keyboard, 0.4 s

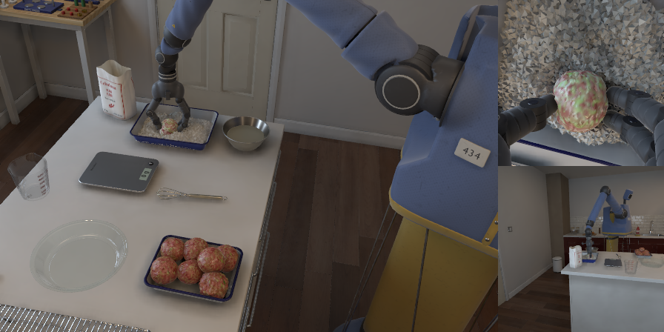R -232 937 1389, 0 100 -8, 99 1 12, 53, tips 0 -38 176, 15 38 178, -15 37 178. Base. Camera 1890, 4 62 78, 100 -6 0

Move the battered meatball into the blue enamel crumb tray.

> d5 w8 k12 l2 x15
